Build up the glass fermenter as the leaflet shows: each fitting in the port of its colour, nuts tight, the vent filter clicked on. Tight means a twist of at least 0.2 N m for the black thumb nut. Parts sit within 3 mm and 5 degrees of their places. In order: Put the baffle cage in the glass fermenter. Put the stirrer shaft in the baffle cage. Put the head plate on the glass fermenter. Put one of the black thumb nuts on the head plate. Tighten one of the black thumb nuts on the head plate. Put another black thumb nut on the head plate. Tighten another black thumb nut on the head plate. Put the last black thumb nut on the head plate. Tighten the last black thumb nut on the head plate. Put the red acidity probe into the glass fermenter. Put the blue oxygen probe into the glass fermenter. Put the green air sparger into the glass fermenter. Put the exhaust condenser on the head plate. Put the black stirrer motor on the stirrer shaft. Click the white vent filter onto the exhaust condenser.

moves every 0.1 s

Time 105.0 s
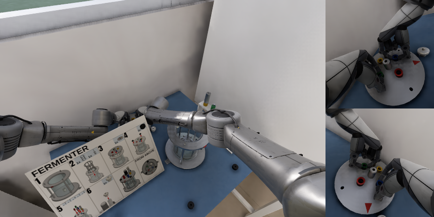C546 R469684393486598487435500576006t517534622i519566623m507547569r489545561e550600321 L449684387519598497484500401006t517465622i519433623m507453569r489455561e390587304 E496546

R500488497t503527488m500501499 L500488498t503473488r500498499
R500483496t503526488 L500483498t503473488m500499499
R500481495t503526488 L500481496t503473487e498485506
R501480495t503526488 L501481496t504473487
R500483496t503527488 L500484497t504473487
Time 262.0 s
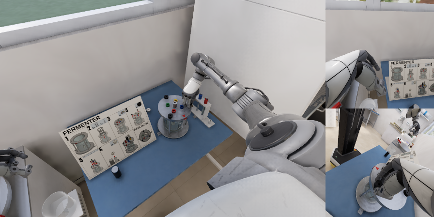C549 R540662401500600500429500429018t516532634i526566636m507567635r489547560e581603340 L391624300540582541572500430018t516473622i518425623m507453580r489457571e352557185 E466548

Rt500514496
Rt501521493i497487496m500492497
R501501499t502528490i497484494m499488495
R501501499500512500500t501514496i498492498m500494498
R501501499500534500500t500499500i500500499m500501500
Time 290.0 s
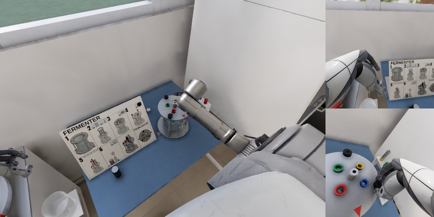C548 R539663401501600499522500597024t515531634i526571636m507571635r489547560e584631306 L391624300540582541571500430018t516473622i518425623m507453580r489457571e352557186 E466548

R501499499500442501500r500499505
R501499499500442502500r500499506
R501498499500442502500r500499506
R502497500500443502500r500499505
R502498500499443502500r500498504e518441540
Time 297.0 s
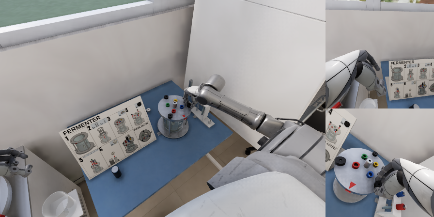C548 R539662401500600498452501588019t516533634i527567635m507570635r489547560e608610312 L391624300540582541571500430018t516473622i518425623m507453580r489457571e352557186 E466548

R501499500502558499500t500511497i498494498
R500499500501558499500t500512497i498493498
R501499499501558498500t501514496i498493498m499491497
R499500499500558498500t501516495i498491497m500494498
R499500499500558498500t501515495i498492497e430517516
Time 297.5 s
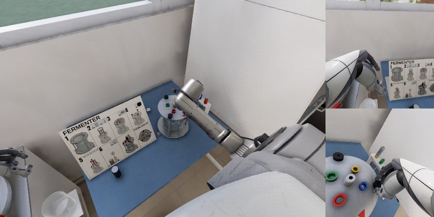C548 R540662401498600500550501587018t516532634i527568635m507566634r489547560e579633307 L391624300540582541572500430018t516473622i518425623m507453580r489457571e352557186 E466548

R498500499500551499500t501510497i498494498m500498499
R499500499499533498500t500502500i500499500m499500500
R500500498499508498500t500500501i500501501m499500500
R502500498499478499500t500499500i500502500
R503500498500455499500t500499500i500502500m500499500e553492488
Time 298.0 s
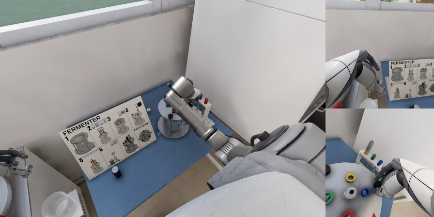C549 R540662401500600499564501577022t515531634i527569636m506570635r489547560e567635310 L392624300540582541571500430018t516473622i518425623m507453580r489457571e353557185 E466548

R503500498500444500500t500499499m500500499
R502499499500442501500t499496500i500504500m500504500
R500499499500441501500t499494500i499507500m500506500r500498504
R499499499500441501500t499496500r500497507
R500499499500441502500m501503500r500497507
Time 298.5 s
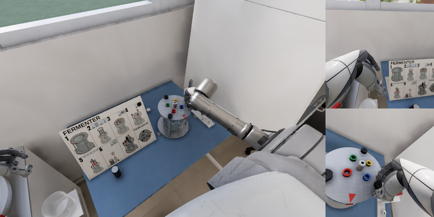C548 R539663401502600499468501595033t515526634i526576636m506575635r489544565e598622307 L391624300540582541571500430018t516473622i518425623m507453580r489457571e352557186 E466548

R501498499500443502500i499500500r500499506
R502498499499444502500r500500504
R502498499499445502500t500502501i500497500m500499501r500500503
R502497501499445502500t501506501i500494500m500495501e496460539
R500497501499445502500t501509500i500491500m500492500
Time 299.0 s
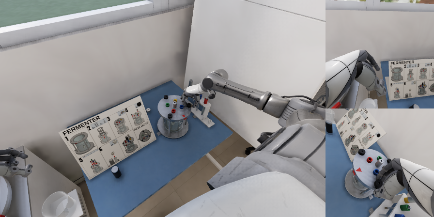C548 R540663401502600500404502527027t515529635i526573636m507573636r489544571e611595323 L391624300540582541572500430018t516473622i518425623m507453580r489457571e352557186 E466548

R498496500499443502500t501508500i500492500m500489500
R499496499499443502500t501506500i500499500m500497500
R499497498499442501500t501507498i499494498m500497498
R499497498499445501500t502522492i498486495m500491495r500500498
R499497498499462500500t504535484i497479493m499483492r500500497
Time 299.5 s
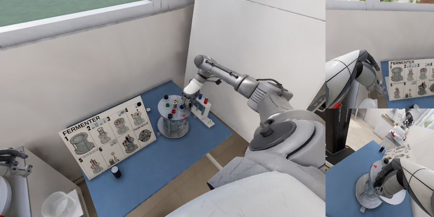C549 R540663401499600501423500436018t516534634i526569636m507568635r489544570e591593340 L391624300539582541572500430018t516473622i518425623m507453580r489457571e352557185 E466548

R499497498499482499500t505539481i497479492m499481491r500500497
Rt505539481i496478492m499481491r500500497
Rt505539481r500500497
R500497498t505538481r500500497
Rt504539481r500501497
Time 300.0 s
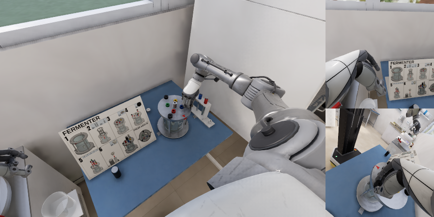C549 R540663401500600500429500430017t516535634i525568636m506568635r489544565e586592343 L391624300539582541572500430018t516473622i518425623m507453580r489457571e352557185 E466548

R499497498500503500500t504538482r500501497
R499497498500522500500t504538482i497479492r500501497
R500497498501543500500t504537482m500482492r500501497
R501497498501555500500t504537483i497480492m500483492
R501497498501558501500t504536483i496481493r500501499
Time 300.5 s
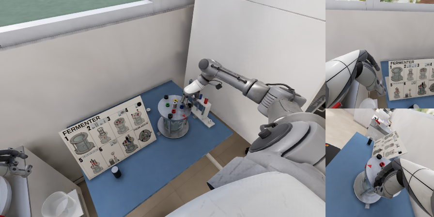C549 R540663401502600499402502481017t516535634i527567635m508568635r489545561e598594335 L391624300540582541571500430018t516473622i518425623m507453580r489457571e352557185 E466548

R501498498501558501500t503535484i496482493r500501499
R500498498501556501500t503534485i496483494e532507464
R499498498502556501500t503534485e518525461
R499497500502556501500t503534485m497479491e502543460
R500497502502557501500t503534485i496488495m497478490
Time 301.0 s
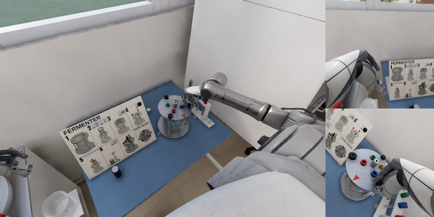C548 R539663400500600498429502570013t516537634i526561634m508572636r489546560e611603317 L391624300540582541571500430018t516473622i518425623m507453580r489457571e353557186 E466548

R502498504502558500500t503532485i497491496m497476489
R504498505502559499500t503531486i498494497
R506498505502559499500t503530486m498475488
R508498504501559498500t502530485i499498499m499473487
R508498502501558498500t502531485i500501500
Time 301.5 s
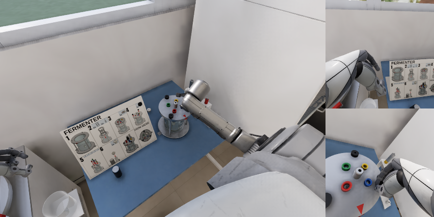C548 R538663401498600499521501598004t517542632i523551630m513572636r489546560e591628306 L392624300540582541571500430018t516473622i518425623m507453580r489457571e354557186 E466548

R509498501500543498500t502530485i500505502m496472486
R510499499500522498500t501523489m492475488
R511499498500508498500t500510496i500503501m496489496
Rt499496502i499495498m504499500
R512501495499502498500t499495501m504500499
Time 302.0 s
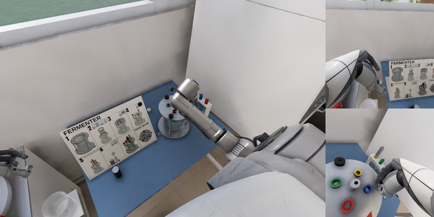C549 R538662401498600501548500588004t518544631i524556632m511573637r489546560e577633307 L392624299540582541571500430018t516473622i518425623m507453580r489457571e354557185 E466548

Rt499496501i500496498m501501499
Rt499496501i500498498m501499499
Rt499495501i499499498m502501499
Rt498489502i500506500m501504499r500499502
Rt497484503i501514503m498504499r500499506
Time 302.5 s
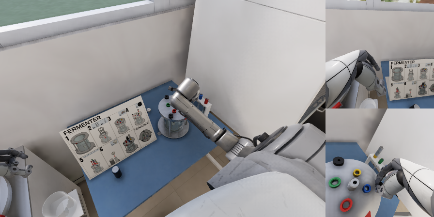C548 R538661401499600500549500587009t517540631i525556630m514576636r489546560e577633308 L392624300540582541571500430018t516473622i518425623m507453580r489457571e354557185 E466548

Rt497482503i501519504m495501499r500497507
Rt499492502i501522506m496497500r500498507
R510503499499493499500i501527506m496499500r500499505
R511504500499484499500t501504500i500521506m496499500r500500504
R508503500500476500500t501507500i500504502m497500500
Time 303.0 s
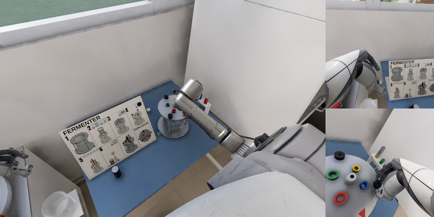C548 R540663401500600499536501593036t515527634i526582636m507577635r489543570e580632307 L392624300540582541571500430018t516473622i518425623m507453580r489457571e353557186 E466548

R502499500501472501500t501508500i499498500
R499498499501478500500i500499499
R498498499500487500500t501505500i500502499
Rt501507498i500492499m500496499
Rt502520493i499485497m500489496r500500497
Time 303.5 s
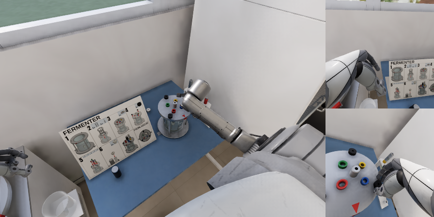C548 R539662401501600499510501599025t516533635i526575635m507575635r489543571e589629306 L391624300540582541572500430018t516473622i518425623m507453580r489457571e353557186 E466548

Rt504533486i498479495m500483494
R501499500t505538482i498482494m499484493r500500497
Rt505538482i497482494m499486495r500500497
R500498500501501500500t505538482i497482494r500500497
R500498501501504500500t504537482r500500497
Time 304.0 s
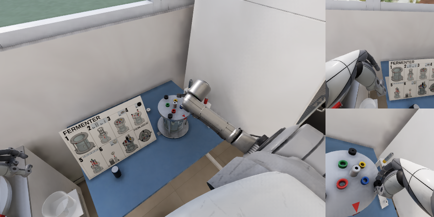C548 R539663401500600500510500599017t516536634i526570635m506569633r489544566e589629306 L391624300540582541572500430018t516473622i518425623m507453580r489457571e352557186 E466548

R500499501500512500500t504537482r500501497
R500499501500521501500t504537482r500501497e477508506
R499499501500525500500t504537482r500501497
R499499501500525500500t504538482
R500499501500519500500t504537482r500501498
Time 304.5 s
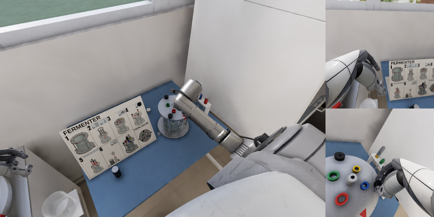C548 R539663401499600499544501590017t516536634i526568634m506569634r489545562e580633307 L391624300540582541572500430018t516473622i518425623m507453580r489457571e353557186 E466548

R501499500500510500500t504537481
R502499500500504499500t504537482m500486494r500502499
Rt504537482
Rt504537482
Rt504537482
Rt503532486i497486496m500488495
Rt501514495i499494498m500495498
Rt500499500i500501500m500500501
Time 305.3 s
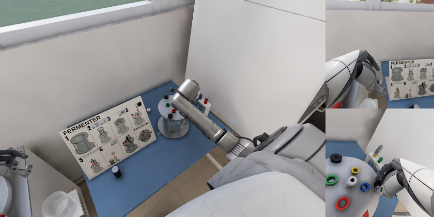C548 R539662401500600499549500587018t516535634i527569635m506570634r489547560e576634308 L391624300540582541571500430018t516473622i518425623m507453580r489457571e353557186 E466548

Rm500501500
hold
Rt500501500i500501500m500501500
Rt500500499i500502500m500503500
Rt499495499i500507500m500507500r500499502
Rt499492499i499507500m501506500r500498505
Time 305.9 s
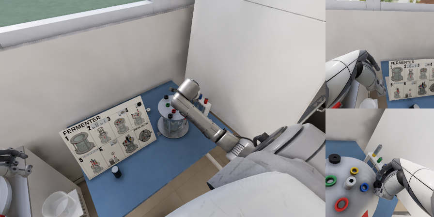C548 R539662401500600499549500587025t515531634i527572635m506574634r489547561e576634308 L391624300540582541571500430018t516473622i518425623m507453580r489457571e353557186 E466548

Rm501504501r500499506
Rt499497501i499501501m501500501r500499506
R501491499i500499501r500499505
R501481499i500498500m500498500r500498504
R505469502500499500500r500499503
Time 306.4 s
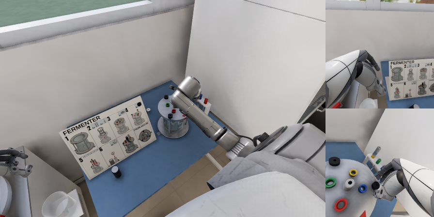C548 R539658401500600499549500587034t514525634i526576635m507576635r489544570e576633309 L391624300540582541571500430018t516473622i518425623m507453580r489457571e353557186 E466548

R510463505500498500500i500499500
R523472513500495500500e518485513
R535489520500492500500
R543504523500490500500
R543512524500490501500
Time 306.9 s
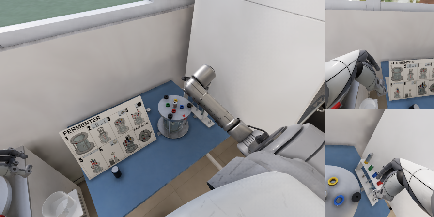C548 R554651410500600499538501592034t514525634i526575636m507576635r489544571e585627313 L391624300540582541571500430018t516473622i518425623m507453580r489457571e352557185 E466548

R541515522501491501500
R538514521501492500500
R530511516501493500500
R522507511501495500500
R512504505
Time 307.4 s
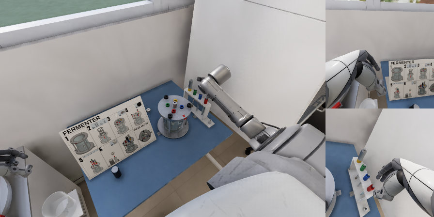C548 R569657418500600499527501596034t514525634i526575636m507576635r489544571e594621313 L391624300540582541571500430018t516473622i518425623m507453580r489457571e352557185 E466548

R505502501501499500500
hold
hold
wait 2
R501499499
R501500499
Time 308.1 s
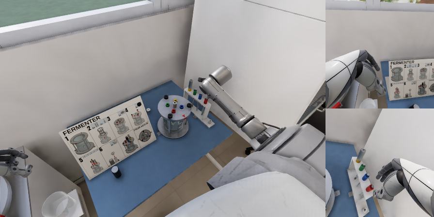C548 R569657419500600500526500596034t514525634i526575636m507576635r489544571e595621312 L391624300540582541571500430018t516473622i518425623m507453580r489457571e352557186 E466548

hold
hold
hold
R500509501
R499519502
R499526502e493505500
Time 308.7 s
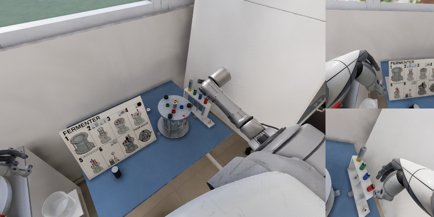C548 R569661420500600499526500596034t514525634i526575636m507576635r489544571e593622312 L391624300540582541572500430018t516473622i518425623m507453580r489457571e352557186 E466548

R499525501e494505499
R500522499e494505498
R500518498t500503500i500498500m500499500e494505498
R500511499t501506500i500495500m500496500
R500504499i500495500m500496500
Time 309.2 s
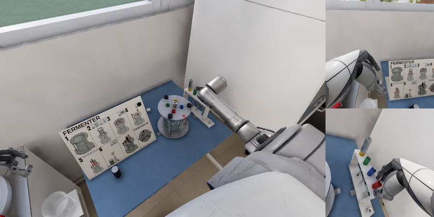C548 R569672420500600499526501596030t515528635i526574636m507574635r489544571e591624311 L391624300540582541572500430018t516473622i518425623m507453580r489457571e352557186 E466548

Rt501505500i500494500m500496500
Rt501505500i500494500m500496500
Rt501505500i500494500m500496500
Rt501505500i500494500m500496500
Rt500500499i500499500m500496500
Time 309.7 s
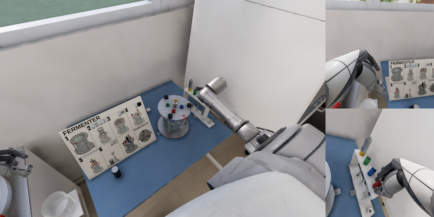C548 R569672420500600500526500596016t516535635i526566636m507568635r489544571e591624311 L391624300540582541571500430018t516473622i518425623m507453580r489457571e352557186 E466548

Rm500496500
Rm500498500
R501498499t501513497i499492498m500497498r500500499
R501496499t502523493i498488496m500493496r500500497
R501491499t502520495
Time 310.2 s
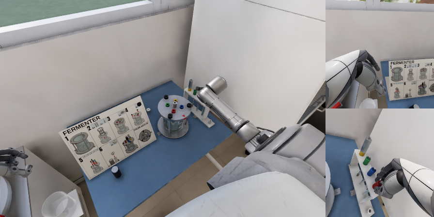C548 R569672420500600500526500596013t516536634i526564636m507566635r489544570e591624311 L391624300540582541571500430018t516473622i518425623m507453580r489457571e352557185 E466548

R500486499t502521493i497488496m499491496r500500497
R500479499t502520493r500500497
R500472499t502521493r500500497
R501460499t502521492i498487495m500491496r500500497
R500450499t502521492i498486495r500501497
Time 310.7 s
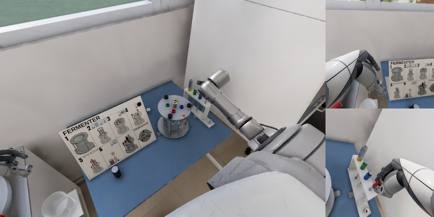C548 R569660420500600500526500596012t516537634i526565636m506566635r489544565e594622313 L391624300540582541571500430018t516473622i518425623m507453580r489457571e352557185 E466548

R500443499t502523491m500490495r500501497
R499441499t502526490i497484494m500488495r500501497e509480517
R497439498500498500500t502528488i497483493m500487494
R493441495499496500500t502528488r500501498
R485448490499490500500t502528488
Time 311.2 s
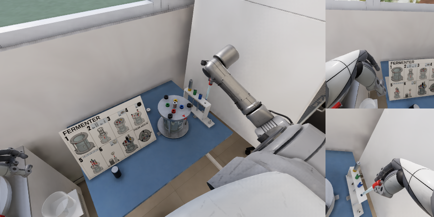C548 R568634419500600501525499597011t516537634i527564636m507566635r489545561e599613320 L391624300540582541571500430018t516473622i518425623m507453580r489457571e352557185 E466548

R476456486499484500500t502528489r500502499
R471468483500481500500t502527489i495485494
R469478481500480500500t503528489
R468487481499480501500t503528488
R468491481499479501500t503528489i496484494
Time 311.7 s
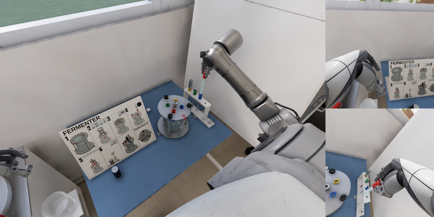C548 R554616411501600500493500600011t516537634i526564636m507566635r489547560e601608322 L391624300540582541571500430018t516473622i518425623m507453580r489457571e352557186 E466548

R468493481499479501500t503528489
R468494481499479501500t503528488
R468494481500480501500t503528488
R468494481500479501500t503528488
R468495481500479501500t503527488
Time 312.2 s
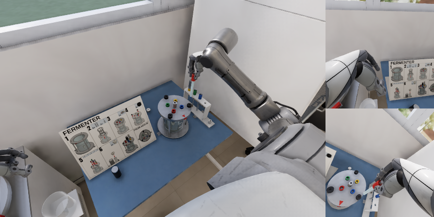C548 R537613402500600500458500591011t516537634i526564636m507566635r489547560e601607324 L391624300540582541571500430018t516473622i518425623m507453580r489457571e352557186 E466548

R468497482499479500500t503527489
R468500481499479500500t502527489
R468504482500480501500t502527489
R470512482500481501500t502527489
R474520484500483501500t502527489
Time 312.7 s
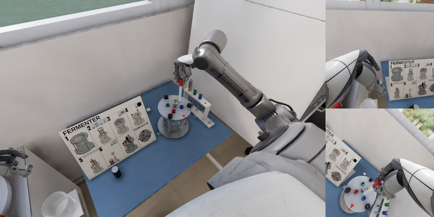C548 R522615394501600500429501570011t516537634i526564636m507566635r489547560e598607326 L391624300540582541572500430018t516473622i518425623m507453580r489457571e352557186 E466548

R483523489499489501500t502527489
R493520495499495501500t502527489
R498512498t502527489
Rt502527489
Rt502527489
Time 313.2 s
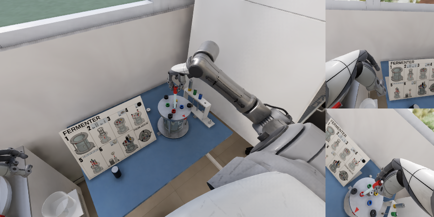C548 R517623391500600499422501563011t516537634i526564636m507566635r489547560e597610324 L391624300540582541571500430018t516473622i518425623m507453580r489457571e352557185 E466548

R501499499t502527489
Rt502527489i497483493
Rt502527489
R501500499t502527489
R501505498501500501500t502527489
R501510498501500502500t502527489
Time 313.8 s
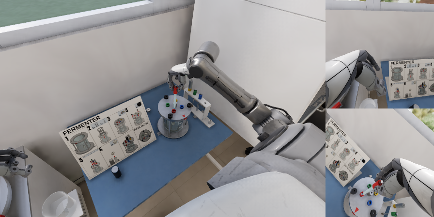C548 R517624391500600499422500563011t516537634i527563635m507566635r489547560e597610323 L391624300540582541572500430018t516473622i518425623m507453580r489457571e352557186 E466548

R500512498500500502500t502527489
R500511499t502527489
R500507499t502527489
Rt502527489
Rt502527489
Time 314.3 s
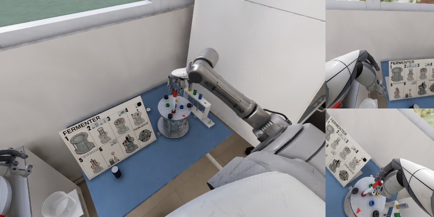C548 R517629391498600500422499563011t516537634i527563635m507566635r489547560e597613321 L391624300540582541571500430018t516473622i518425623m507453580r489457571e352557185 E466548

Rt503527489
Rt503527489
R501505499t503527489
R501516499t503527489
R501528499t503527489
R500535499t503527489
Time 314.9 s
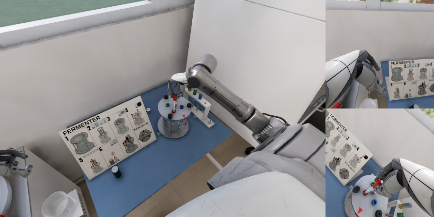C548 R517637391498600499422499563011t516537634i527563635m507566635r489547560e597615318 L391624300540582541571500430018t516473622i518425623m507453580r489457571e352557186 E466548

R500537499t503527489
R501537498t503527489
R501534498t503527489
R500528499t503527489
R500520499t503527489
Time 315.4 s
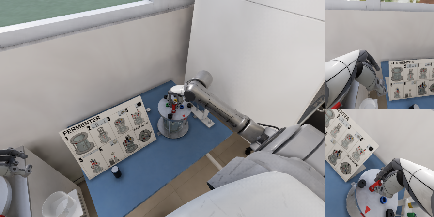C548 R517655391498600499422499563011t516537634i527563635m507566635r489547560e595621312 L391624300540582541572500430018t516473622i518425623m507453580r489457571e352557186 E466548

R501513499t503527489
R501508499t503527489
Rt503527489
Rt503527489
Rt503527489i495483493
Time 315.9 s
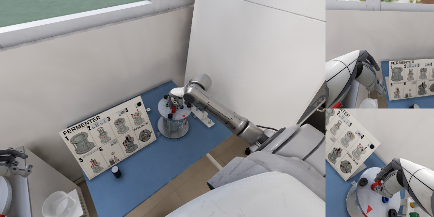C548 R517657391498600500422499563011t516537634i527563635m507566635r489547560e594623311 L391624300540582541572500430018t516473622i518425623m507453580r489457571e352557186 E466548

Rt503527489
Rt503527489
Rt503526490i497484494m499488495
Rt501513496i499492497m499494497
Rt500499500i501500500m501500500
Ri499501500m500501500
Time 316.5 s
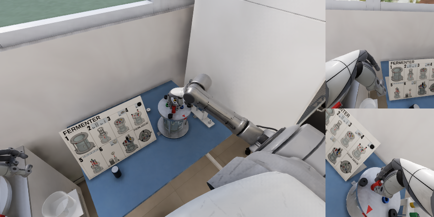C548 R517657391498600500422499563013t516536634i527564636m507566635r489547560e594623311 L391624300540582541571500430018t516473622i518425623m507453580r489457571e352557186 E466548

Ri499501500
Rt500500499i499501500m500501500
Rt500499500i500501500m500501500
Rt499495500i500506500m500505500r500499501
Rt499493500i499508499m500508500r500498505
Rt499495500i499506499m500506500r500497507
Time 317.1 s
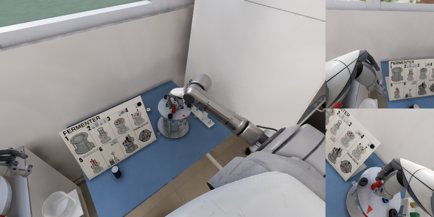C548 R517658391498600500422499563024t515531634i526571636m507572635r489546562e594623311 L391624300540582541571500430018t516473622i518425623m507453580r489457571e352557186 E466548

Rt500498500i500502500m500501500r500497507
R500492499r500499506e497501502
R500481499
R501467500i500499500r500500503
R503456501500501500500t500499500i500501500m500501500
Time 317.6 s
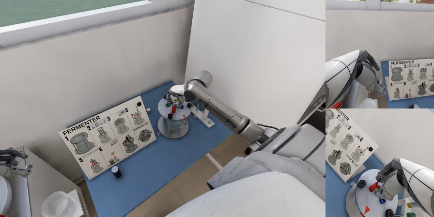C548 R517651391498600500422498563028t515529634i526573636m507573635r489544570e595621313 L391624300540582541571500430018t516473622i518425623m507453580r489457571e352557186 E466548

R509457506500506500500t499497500i500503500m500503500
R518467514500512500500
R524483520500517500500
R527496522500519500500
R527505522500519499500
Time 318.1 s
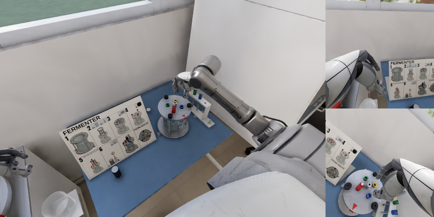C548 R526637399498600500438498578034t514526634i526575636m507576635r489543571e597617316 L391624300540582541571500430018t516473622i518425623m507453580r489457571e352557186 E466548

R527508521500519499500
R527509522500519499500
R527509522500519499500
R527509522500519499500
R527510522501519499500
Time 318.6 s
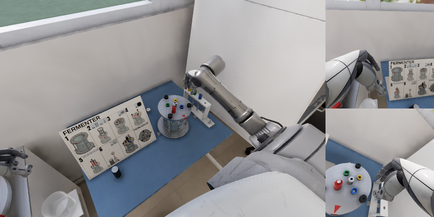C548 R539642410498600500467500594034t514526634i526576636m507576635r489543571e594619316 L391624300540582541572500430018t516473622i518425623m507453580r489457571e352557186 E466548

R527510522501520499500
R527510522501520499500
R527511522500519499500
R527513521500519499500
R526515521500519499500
